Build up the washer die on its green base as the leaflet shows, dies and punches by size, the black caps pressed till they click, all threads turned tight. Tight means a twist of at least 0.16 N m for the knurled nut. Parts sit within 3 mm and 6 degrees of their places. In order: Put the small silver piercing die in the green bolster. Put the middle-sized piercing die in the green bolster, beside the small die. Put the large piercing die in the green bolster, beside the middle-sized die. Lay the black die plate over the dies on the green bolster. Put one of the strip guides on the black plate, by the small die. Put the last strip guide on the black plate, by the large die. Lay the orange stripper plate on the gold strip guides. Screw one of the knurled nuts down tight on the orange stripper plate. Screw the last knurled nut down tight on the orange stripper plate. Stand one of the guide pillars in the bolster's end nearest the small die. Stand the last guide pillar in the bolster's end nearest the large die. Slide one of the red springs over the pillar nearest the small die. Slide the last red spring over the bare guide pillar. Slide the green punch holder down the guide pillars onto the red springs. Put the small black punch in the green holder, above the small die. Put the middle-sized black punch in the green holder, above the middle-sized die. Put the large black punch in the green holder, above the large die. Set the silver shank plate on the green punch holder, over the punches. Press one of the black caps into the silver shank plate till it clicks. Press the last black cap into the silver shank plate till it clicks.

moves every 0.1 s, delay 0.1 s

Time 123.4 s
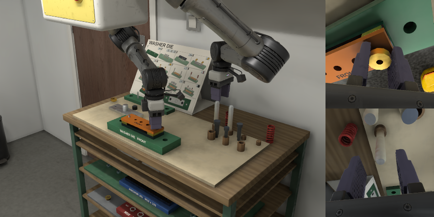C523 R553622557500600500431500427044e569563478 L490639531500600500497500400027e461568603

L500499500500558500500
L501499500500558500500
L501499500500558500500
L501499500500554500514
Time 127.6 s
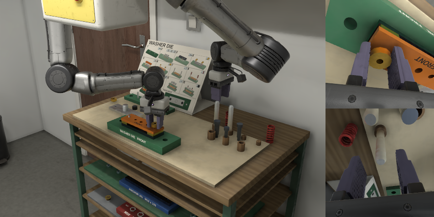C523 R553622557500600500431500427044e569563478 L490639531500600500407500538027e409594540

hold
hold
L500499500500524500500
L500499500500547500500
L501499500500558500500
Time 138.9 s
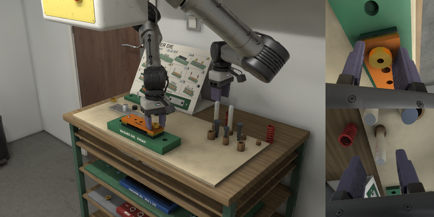C523 R553622557500600500431500427044e569563478 L491639531500600500409500459041e478553601

L499501500500441500500
L500501501500441500500
L500500501500441500500e466530502
L500500500501441500500
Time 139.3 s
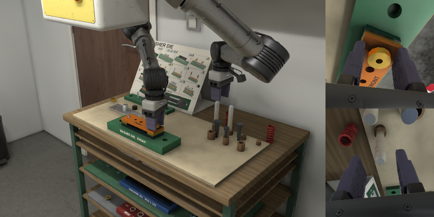C523 R553622557500600500431500427044e569563478 L491639531500600500469500405041e465565604

L499501500501441500500
L500501500500442499500
L500500500500442499500
L500500500500441500500
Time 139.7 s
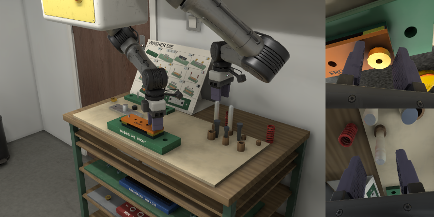C523 R553622557500600500431500427044e569563478 L491639531500600500552500415041e451576601

L500500500500441500500
L500500500500441500500
L500500500501442500500
L500501500501442500500
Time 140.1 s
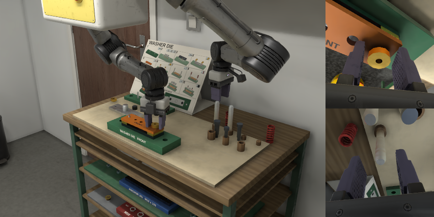C523 R553622557500600500431500427044e569562478 L491639531500600499599500484041e438585593

L500501500500441500500
L499500500500441500500
L500500499500442500500
L500500499500441500500
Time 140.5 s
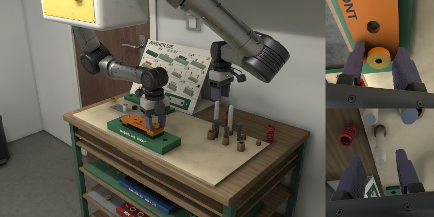C523 R553622557500600500431500427044e569562478 L490639531500600500577501564041e426592581

L500500499501441500500
L500500500501441500500
L500500500501442500500
L500500500500446500477
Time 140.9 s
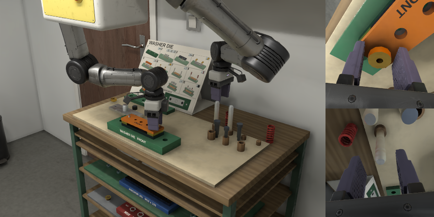C523 R553622557500600500431500427044e569562478 L490639531499600500502500600041e416596565

L500500500500465500500
hold
L501500501501498499500
hold
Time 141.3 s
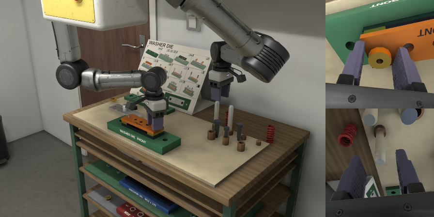C523 R553622557500600500431500427044e569563478 L491639531500600500461500592036e413596558

hold
hold
hold
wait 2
L500500500500524500500
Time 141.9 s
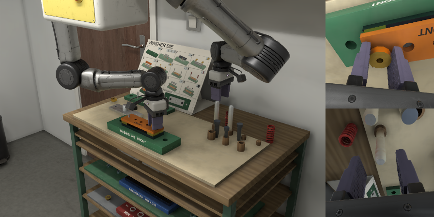C523 R553622557500600500431500427044e569563478 L491639531500600500461500592027e413596558

L500500500500547500500
L500500500500558500500e521496543
L500500500500558500500
L500500500500558500500
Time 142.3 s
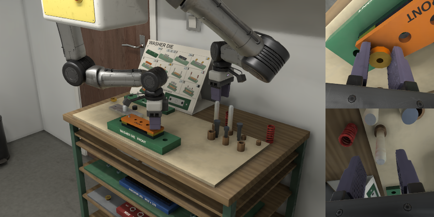C523 R553622557500600500431500427044e569563478 L491639531500600500524500597027e421595573

L500500500500558500500
L500500500500559500500
L500500501500559500500
L500500501500559500500
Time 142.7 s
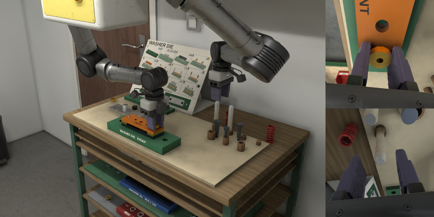C523 R553622557500600500431500427044e569563478 L490639531500600500588500547027e431590587

L500500501500558500500
L501500501500559500500
L501500501500558500500
L501500501500559500500
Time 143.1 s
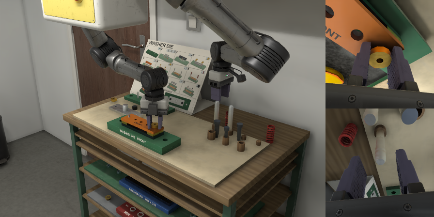C523 R553622557500600500431500427044e568563478 L490640531500600500594500465027e444582597

L501500501500558500500
L502500500500558499500
L502500500500558499500
L502500500500559499500
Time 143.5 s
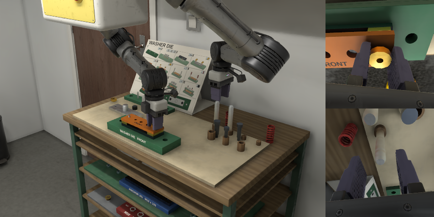C523 R553622557500600500431500427044e569563478 L490640531500600500537500407027e457572602

L502500500500555499500
L502500500500536500500
hold
hold
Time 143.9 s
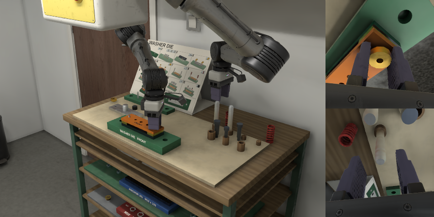C523 R553622557500600500431500427044e569563478 L490640531499600500476500403027e466565603

L502500500500502499500
hold
hold
L502500500500501499517
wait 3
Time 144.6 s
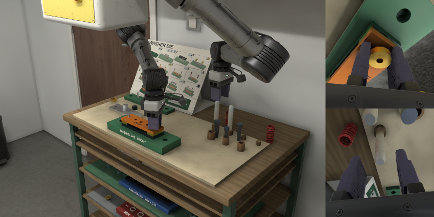C523 R553622557500600500431500427044e569563478 L490640531500600500475500403030e466565603

hold
hold
L500499499
hold
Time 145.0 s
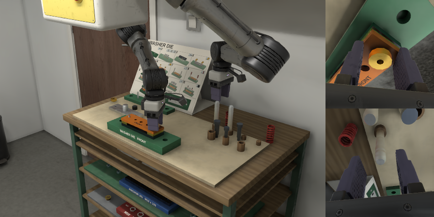C523 R553622557500600500431500427044e569563478 L491640531500600500475500403044e466565603

hold
hold
L500488500500500500512
L498477503500498500500
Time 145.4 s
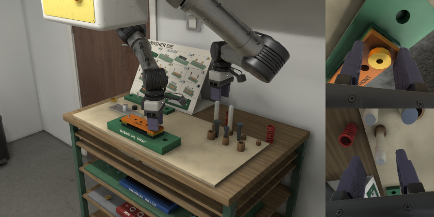C523 R553622557500600500431500427044e569563478 L490638531500600500474500403044e466564604

L491478519500487500500
L482487537500474501500
L474497550500466501500
L472504554500462500500
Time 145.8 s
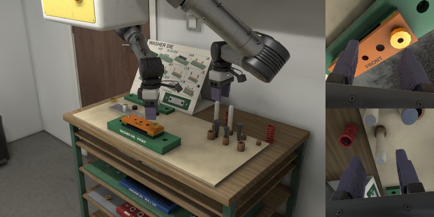C523 R553622557500600500431500427044e569563478 L486631541500600500499500400056e461562612

L472508555500460500500
L472508555500461500500
L472508555500461500500
L472508555500461500500
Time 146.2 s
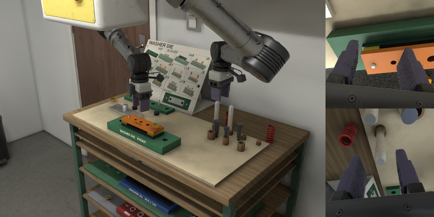C523 R553622557500600500431500427044e569563478 L472634567500600499559500419056e429561630

L472508555501461500500
L472508555501461500500
L473508555500462500500
L472508556500461500500
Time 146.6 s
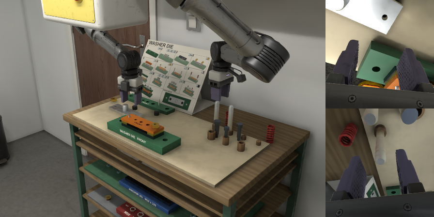C523 R553622557500600500431500427044e569563478 L461638590500600500593500464056e404556636

L472507555500461500500
L473507554500461500500
L473508554500461500500
L472508555501462500500
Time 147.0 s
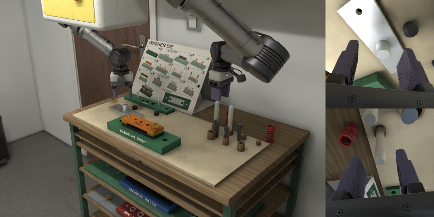C523 R553622557500600500431500427044e569563478 L449641613500600499598500520056e386549637

L472507555501462500500
L474506552500463500500
L479505541500470500500
L485504529500479500500
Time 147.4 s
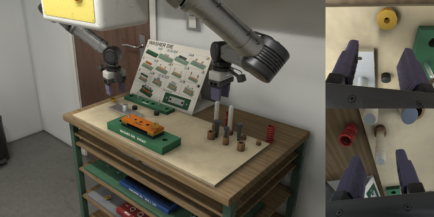C523 R553622557500600500431500427044e569563478 L438644634500600500575500566056e377544636

L493502514500490500500
hold
hold
hold
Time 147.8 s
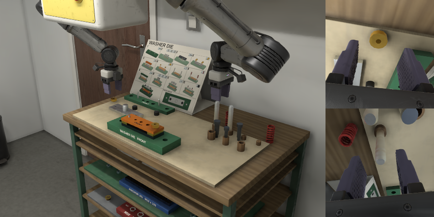C523 R553622557500600500431500427044e569563478 L436644637500600500569500573056e376543636

hold
L500509499
L500519498
L500524497e511512498
L500523499
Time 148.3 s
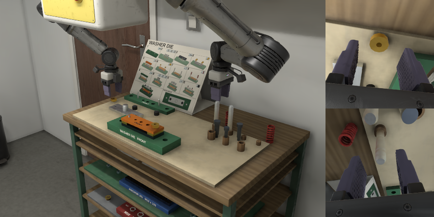C523 R553622557500600500431500427044e569563478 L436649637500600500569500573056e378547636

L500517501
L500512500
hold
hold
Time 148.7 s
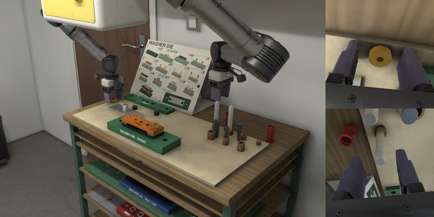C523 R553622557500600500431500427044e569563478 L436656637500600500569500573056e381550635

hold
L500500500500500500464
hold
hold
hold
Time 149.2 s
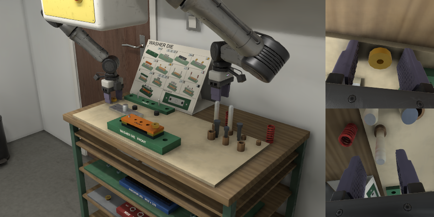C523 R553622557500600500431500427044e569563478 L436656637500600500569500573052e381550635

hold
hold
hold
hold
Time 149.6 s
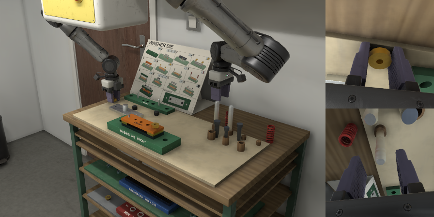C523 R553622557500600500431500427044e569563478 L437656637500600500569500573029e381550635

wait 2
L501489498500496500500
L502478493500490500500
L506477482500475500500
L510484470500459500500
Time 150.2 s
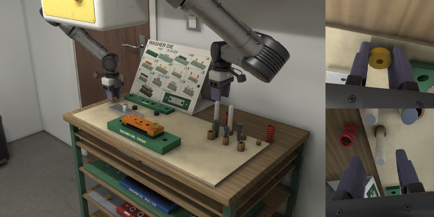C523 R553622557500600500431500427044e569563478 L437650635500600500561500579029e378548635

L513488463500450500500
L513489463500449500500
L512490465500449500500
L512490464500449500500e499517488
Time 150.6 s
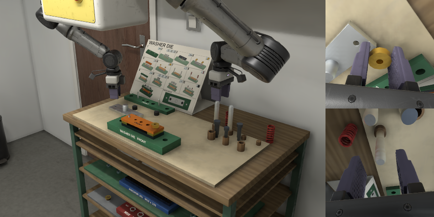C523 R553622557500600500431500427044e569563478 L442645620500600500495500600029e375554630

L512491463500448500500e500518486
L513491463500448500500e501521483
L512492463500449500500
L513493463500449500500
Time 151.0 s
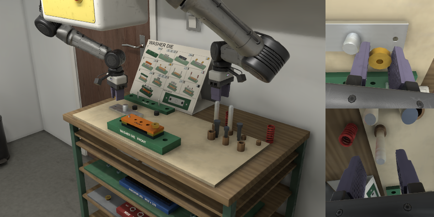C523 R553622557500600500431500427044e569563478 L447641605500600500428500570029e376562623

L512494463500448500500
L512494463500448499500
L512494464500449499500e503528465
L513493464500449500500e505528462
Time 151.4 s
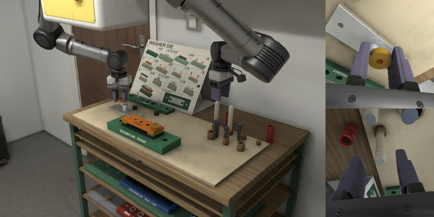C523 R553622557500600500431500427044e569563478 L453638589500600500400500503029e376574609

L513493464500449500500e506528456
L512494462500448500500e505527450
L512494462500449500500e505527441
L513493463500449500500e504527415
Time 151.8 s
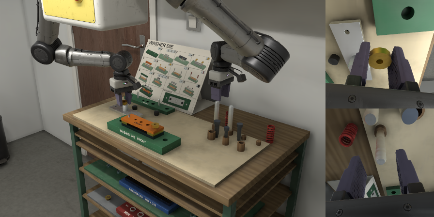C523 R553622557500600500431500427044e569563478 L458635574500600500425500434029e378586588

L513496464500450500500e506522388
L511501464500452500500e513509374
L508505472501461501500e517497392
L506506481501472501500e518490420
